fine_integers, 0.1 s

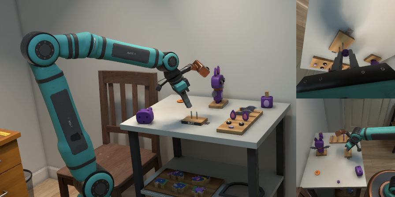R 425 -326 86, 22 -30 -93, 83 56 1, 20. Camera -1239 -808 642, 89 36 -28, 35 -93 -10
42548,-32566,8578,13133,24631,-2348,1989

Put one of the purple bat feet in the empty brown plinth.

42302,-33654,7657,13420,24481,-2515,29
